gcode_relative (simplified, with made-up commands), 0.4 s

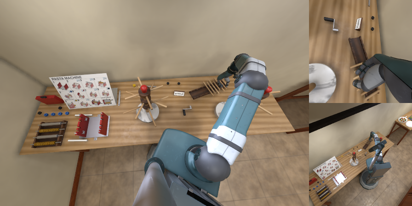R 691 -82 1016, -11 -59 -80, 16 78 -60, 16, tips 15 31 124, 24 62 125, 6 63 126. Base. Camera -5 200 1737, 38 19 -90, 45 -89 0

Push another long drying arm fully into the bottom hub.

G91 G1 X8.2 Y29.5 Z-32.8 A0.0 B0.0 C27.0 S16.4
